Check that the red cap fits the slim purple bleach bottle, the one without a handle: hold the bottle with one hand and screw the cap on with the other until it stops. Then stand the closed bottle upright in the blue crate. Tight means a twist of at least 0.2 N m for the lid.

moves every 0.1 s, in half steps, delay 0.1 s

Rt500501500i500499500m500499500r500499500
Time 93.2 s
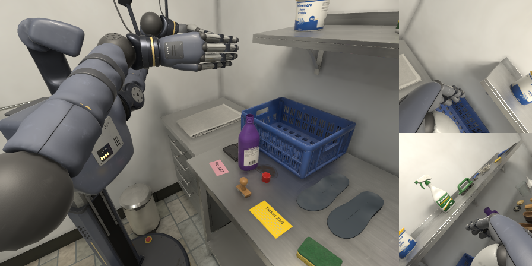C532 R505518383560520577580493440096t515488623i521606624m504606625r487607622l472604602e448534286 L509521453592526470477474406096t515512623i521394624m504394625r487393622l472396602e432527512

R502506501498498499500t500509501i500491501m500491500r500491500l500493504 L500504500501502502500
R508516502494496500500t500512501i500487501m500488500r500488500l500491505 L502510501501506504500
R519538507485490500500t500515501i500486501m500488500r500488500l501491504 L508524502504516507500
R530560512475484500500t500513500i500488500m500488500r500488500l501490504 L515542504507526512500
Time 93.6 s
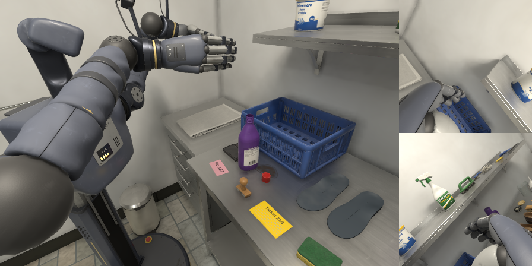C532 R506522384557524578582490443078t515500624i521592626m504595625r488595622l472596607e449536285 L510524452589529465472475407096t515512623i521394624m504394625r487393622l472396602e433532514

R541580517465478499500t500512500i500489500m500488500r500488500l500492502 L521558508507534519500
R550596522459474499500t500506500i500496500m500494500r500495500l500491502 L524568511509538519500
R554604523456472501500t500504500i500497500m500495500r500495500 L524574511510542517500
R554606523454470500500t500503500m500499500l500497500 L525576509508542515500
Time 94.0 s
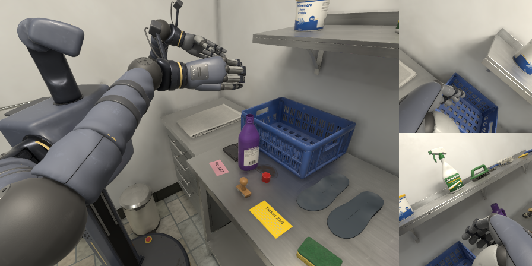C532 R515542388543546577590476464058t515511624i521583626m504584625r488585622l472585610e451543284 L514538454572543445451475417096t515512623i521394624m504394625r487393622l472396602e443559519

R554606523455470498500t500511499i500494499m500497499e516508517 L525576507508542510500e569670469
R553606525455472498500t500503500i500498500m500499500 L523576506507540506500e547656455
R551604524455472498500t500498500i500501500m500499500 L523578508505536504500e526640449
R551604526456472501500i500502500 L521578508504534501500
